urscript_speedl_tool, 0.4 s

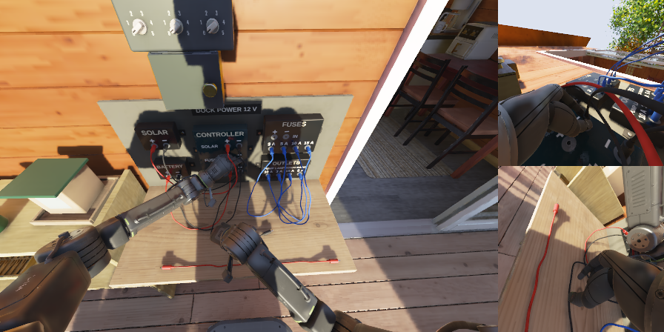R -75 604 237, 17 97 17, -86 7 50, 15, tips 13 20 105, 13 59 105, 5 36 62, -9 34 55, -18 33 50. L -38 466 476, 61 31 73, -50 86 6, 1, tips 15 -29 105, 13 -48 106, 6 -38 52, -9 -36 47, -18 -35 42. Base. Camera 654, 0 71 70, 100 0 0

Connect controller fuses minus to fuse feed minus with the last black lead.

speedl(in_tool([-0.121, -0.110, 0.042, 0.13, -0.49, 0.37]), a=5) # right
rq_move(243) # right
set_thumb([0.001, 0.023, -0.005]) # right
set_index([0.003, -0.023, -0.005]) # right
set_middle([0.000, 0.001, -0.007]) # right
set_ring([0.000, 0.000, -0.003]) # right
set_little([-0.001, 0.001, -0.004]) # right
speedl(in_tool([0.000, 0.000, 0.000, 0.00, 0.00, 0.00]), a=5) # left
rq_move(255) # left
set_thumb([0.000, 0.000, 0.000]) # left
set_index([0.000, 0.000, 0.000]) # left
set_middle([0.000, 0.000, 0.000]) # left
set_ring([0.000, 0.000, 0.000]) # left
set_little([0.000, 0.000, 0.000]) # left
set_base([0.000, 0.000, 0.000])
